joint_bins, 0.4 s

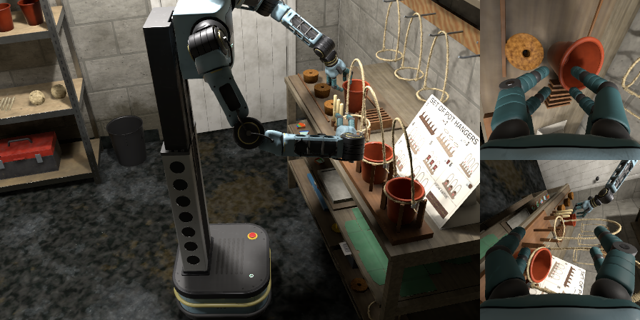R joints 20 31 -15 69 102 -88 -85, 475 -177 1012, -3 92 -38, 18 38 91, 100, tips 19 -58 131, 19 58 131, -19 58 131, -19 -58 131. L joints 58 52 -94 77 43 -47 -102, 560 383 901, 41 23 -88, 78 42 47, 30, tips 19 23 131, 19 -23 131, -19 -23 131, -19 23 131. Torso joints 876. Base. Camera 256 -1570 1931, -7 81 -59, 100 4 -7

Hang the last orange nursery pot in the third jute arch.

128 128 128 128 128 128 128 228 128 128 128 128 128 128 128 128 128 128 128 128 123 109 128 91 136 143 115 44 129 123 128 128 133 128 128 133 128 128 123 128 128 128 128 128
